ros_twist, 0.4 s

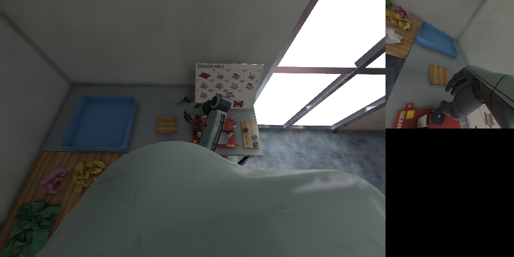R 491 -172 950, -1 0 -100, 78 63 -1, 29, tips 27 36 147, 31 84 150, 8 84 149, -13 48 80. Base. Camera 90 -19 1699, 43 -16 -89, -34 -94 0

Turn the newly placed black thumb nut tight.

twist: {linear: {x: -0.087, y: -0.010, z: -0.001}, angular: {x: 0.00, y: 0.00, z: 0.00}}
gripper: {position: 0.038}
thumb: {thumb_x: -0.011, thumb_y: -0.015, thumb_z: 0.001}
index: {index_x: 0.000, index_y: 0.000, index_z: 0.000}
middle: {middle_x: 0.000, middle_y: 0.000, middle_z: 0.000}
ring: {ring_x: 0.000, ring_y: 0.000, ring_z: 0.000}
cmd_vel: {linear: {x: 0.001, y: 0.000}, angular: {z: -0.001}}
